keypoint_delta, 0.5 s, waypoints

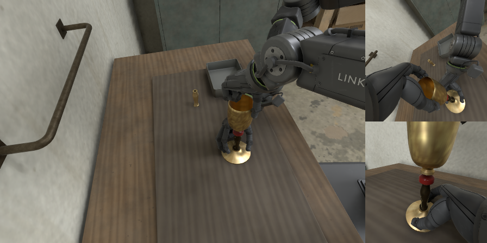R 93 547 381, 1 81 -59, -99 -9 -14, 47, tips 20 9 105, 20 65 105, 9 73 104, -8 35 50, -18 34 45. L 96 380 382, -1 100 -2, 54 -1 -84, 61, tips 13 -3 105, 20 -76 105, 5 -76 105, -8 -33 54, -18 -33 47. Camera 1316, -8 74 67, 99 10 0

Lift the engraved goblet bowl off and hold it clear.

R499509500488499499515503503t493502500i500503500m497494501r500500500l501499501 L498501497431502503570500504t500496500i500506500m500505500r500500502l500500503
